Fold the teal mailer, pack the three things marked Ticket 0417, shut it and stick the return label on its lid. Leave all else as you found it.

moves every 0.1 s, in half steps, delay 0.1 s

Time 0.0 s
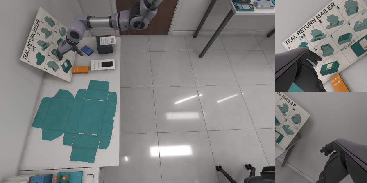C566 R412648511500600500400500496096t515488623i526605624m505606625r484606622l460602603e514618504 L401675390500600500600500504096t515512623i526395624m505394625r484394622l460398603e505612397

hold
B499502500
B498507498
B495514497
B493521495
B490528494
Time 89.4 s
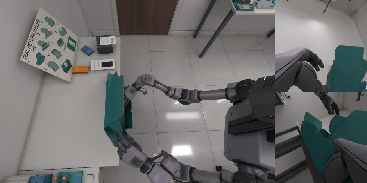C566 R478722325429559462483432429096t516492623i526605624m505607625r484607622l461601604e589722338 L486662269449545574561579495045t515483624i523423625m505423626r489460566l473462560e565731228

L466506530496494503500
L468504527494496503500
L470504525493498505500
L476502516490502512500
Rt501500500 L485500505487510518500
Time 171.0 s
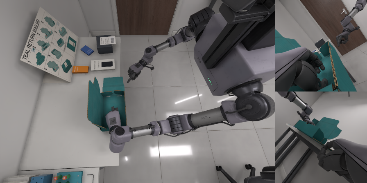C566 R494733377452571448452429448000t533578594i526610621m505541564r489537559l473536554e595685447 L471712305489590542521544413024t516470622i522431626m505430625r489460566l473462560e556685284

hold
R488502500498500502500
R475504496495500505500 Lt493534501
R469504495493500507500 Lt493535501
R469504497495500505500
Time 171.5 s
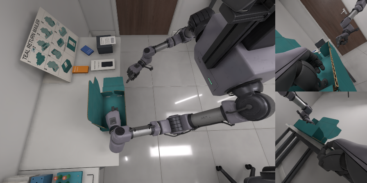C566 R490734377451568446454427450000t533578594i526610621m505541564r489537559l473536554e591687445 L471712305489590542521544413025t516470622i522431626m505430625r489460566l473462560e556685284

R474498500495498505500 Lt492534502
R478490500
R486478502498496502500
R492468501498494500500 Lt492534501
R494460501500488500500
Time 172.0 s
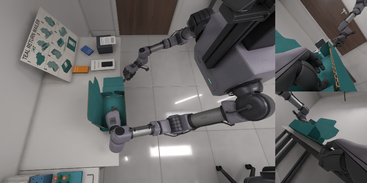C566 R484730376450564442458424451000t533578594i526610621m505541564r489537559l473536554e586688445 L471712305489590542521544413025t516470622i522431626m505430625r489460566l473462560e556685284

R491452497502482498500
R487448494504476497500
R482446491504472497500 Lt493534502
R479448485506470497500
R477452481508468497500i500503499 Lt494534502
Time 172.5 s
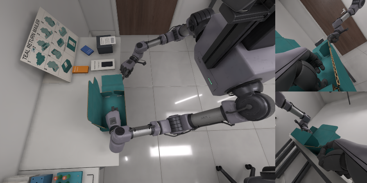C566 R481718374463567435468425442000t533578594i526608622m505541564r489537559l473536554e576685449 L471712305489590542521544413025t515470622i522431626m505430625r489460566l473462560e556685284

R474454476510466496500 Lt494534501
R472458474509464494500
R471460472511466494500i500503499
R473462468512466496500i500504498
R476464461514468498500
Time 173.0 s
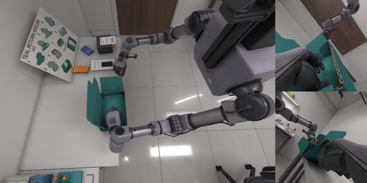C566 R474706367486573434486432428000t533578594i526609622m505541564r489537559l473536554e557688438 L471712305489590542521544413025t516471621i522431626m505430625r489460566l473462560e556685284

R479468455516470497500
R480474453516474497500 Lt494533502
R482474452514476500500
R489484471510484500500
Ri500501500 Lt494533502
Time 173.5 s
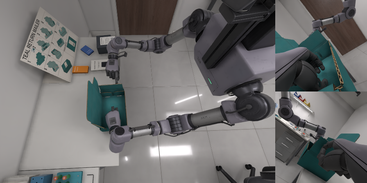C566 R468698356503581442505442419000t533578594i527611621m505541564r489537559l473536554e540689419 L471712305489590542521544413025t516470622i522431626m505430625r489460566l473462560e556685284

R504502501 Lt494532502
hold
Lt494533502
Ri500500501
hold
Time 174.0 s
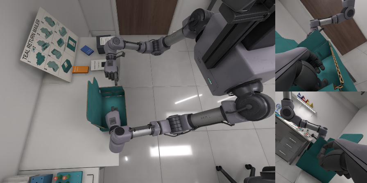C566 R468698355504582443506443418000t533578594i527612621m505541564r489537559l473536554e540689418 L471712305489590542521544413024t516470622i522431626m505430625r489460566l473462560e556685284

R504504501 Lt494534501
Ri500497500
Ri500496501
Ri500498500
Ri500502499
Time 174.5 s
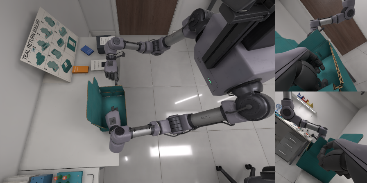C566 R468699355503582443506443418000t533578594i526608622m505541564r489537559l473536554e540689418 L471712305489590542521544413025t516471621i522431626m505430625r489460566l473462560e556685284

Rt500500501 Lt494533502
Rt499492510i500501500m500498506
R504500499t496471525i500499502m500501527r500501501 Lt494532502
Rt490436531i500498502m500530554r500501504l500500502
Rt487431521i500497502m500554552r500501505l500501504
Rt486441504m500562530r500501505 Lt494531502
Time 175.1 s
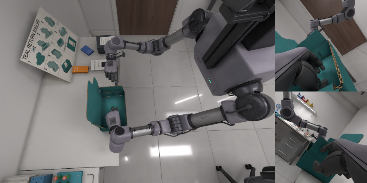C566 R468698355503582443506443418049t524521628i526606624m505565618r489538562l473536556e540689418 L471712305489590542521544413025t516471621i522431626m505430625r489460566l473462560e556685284

Rt491466495m500537506r500502504l500501503
Rt495484496m500518500
Lt495530503
hold
Rm500501500
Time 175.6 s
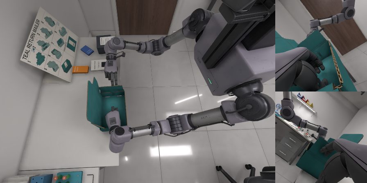C566 R468698355503582443506443418096t515488623i526605624m505606625r489540566l473537559e540689418 L471712304489590542521544413024t516470621i522431626m505430625r489460566l473462560e556685284

Ri500501500 Lt495530502
R504502499t500502501i500495501m500498500 Lt494531502
R503498493498500498500t500506501i499492501m500494500 Lt494532502
R502496486496500499500t500509501i499490500m500491500
R501494484496500501500t500510501i500494499m500490500
R501494484496500501500t500510500m500490500
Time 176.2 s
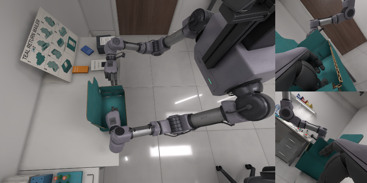C566 R468698353504581441505441420085t515496624i525593627m505598625r489540566l473537559e539689416 L471712304489590542521544413024t516470621i522431626m505430625r489460566l473462560e556685284

R501494484496498499500t500510500i500496499m500490500 Lt495533503
R499496484496498499500t500511500i499494500m500490500
R499494484496500499500t500511500i499492500m500490500
R501496484496500501500t500504500i500496500m500495500 Lt494534502
R503496481496500501500t500503500i500497500m500496500
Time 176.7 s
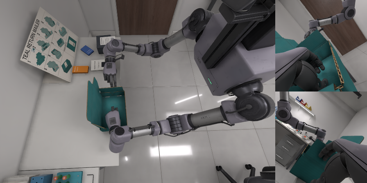C566 R468696348505578438506438422055t515512625i524582626m505582625r489540566l473537559e538689413 L471712305489590542521544413025t516470622i522431626m505430625r489460566l473462560e556685284

R503498481 Lt494535502
R503500481t500512499i500496500m500494499r500500498l500500499 Lt494535501
R505502479t501521497i499491499m500490498r500500497l500500497
R505504479t500499500i500503500m500501500r500500501l500500501 Lt494536501
R507506479502500500500r500500501 Lt494534501
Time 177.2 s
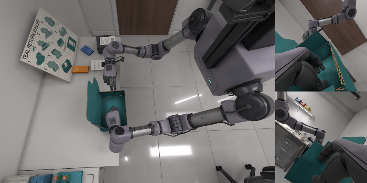C566 R468695343505577437506436423031t516526623i523572625m505573624r489540564l473537557e538690408 L471712305489590542521544413026t516471622i522431626m505430625r489460566l473462560e556685284

R507508479504500499500i501511501l500500502
R506506477504500499500i501511501m500503501 Lt494533501
R507510479504500499500i501509500 Lt494532502
R507514483506500501500i501507500
R508516485506500501500i500501500 Lt494531502
